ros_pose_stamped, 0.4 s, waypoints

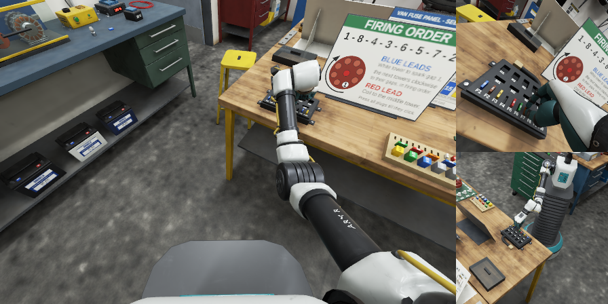R 685 -288 60, 6 -4 -100, 83 -55 7, 0, tips 17 40 124, 21 56 125, 6 43 71, -10 40 63, -21 39 57. Base. Camera 98 -2 531, 59 -1 -81, -1 -100 0
pose: {position: {x: 0.6854, y: -0.2879, z: 0.0595}, orientation: {x: 0.881, y: 0.471, z: 0.019, w: 0.031}}
gripper: {position: 0.0000}
thumb: {thumb_x: 0.0167, thumb_y: 0.0400, thumb_z: 0.1238}
index: {index_x: 0.0212, index_y: 0.0556, index_z: 0.1250}
middle: {middle_x: 0.0064, middle_y: 0.0434, middle_z: 0.0710}
ring: {ring_x: -0.0100, ring_y: 0.0402, ring_z: 0.0630}
little: {little_x: -0.0210, little_y: 0.0392, little_z: 0.0566}
base: {forward: 0.0000, left: 0.0000, turn_left: 0.000}

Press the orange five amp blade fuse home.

pose: {position: {x: 0.6836, y: -0.2864, z: 0.0432}, orientation: {x: 0.881, y: 0.473, z: 0.012, w: 0.024}}
thumb: {thumb_x: 0.0182, thumb_y: 0.0662, thumb_z: 0.1106}
index: {index_x: 0.0211, index_y: 0.0297, index_z: 0.1117}
middle: {middle_x: 0.0064, middle_y: 0.0435, middle_z: 0.0660}
ring: {ring_x: -0.0100, ring_y: 0.0403, ring_z: 0.0592}
little: {little_x: -0.0210, little_y: 0.0398, little_z: 0.0540}
